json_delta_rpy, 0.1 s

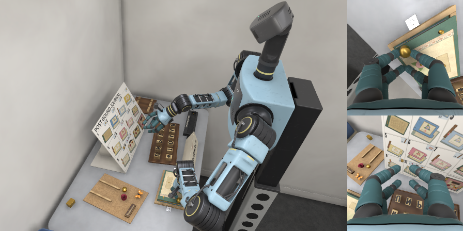R 482 -82 208, 71 27 -65, 36 -93 0, 16, tips 19 -16 131, 19 16 131, -19 16 131, -19 -16 131. L 249 160 47, -4 -7 -100, 86 -51 0, 17, tips 18 16 131, 19 -17 130, -19 -7 127, -19 7 127. Base. Camera 254 830 1083, 9 -76 -64, -98 -19 9

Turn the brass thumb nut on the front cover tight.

{"left": {"position": {"x": 0.6, "y": 0.1, "z": 0.1}, "rotation": {"roll": -0.2, "pitch": 0.2, "yaw": 1.6}, "grip": 0.03, "thumb": {"thumb_x": 0.0, "thumb_y": 4.0, "thumb_z": 1.0}, "index": {"index_x": 0.0, "index_y": -5.0, "index_z": 2.0}, "middle": {"middle_x": 0.0, "middle_y": 0.0, "middle_z": 0.9}}}
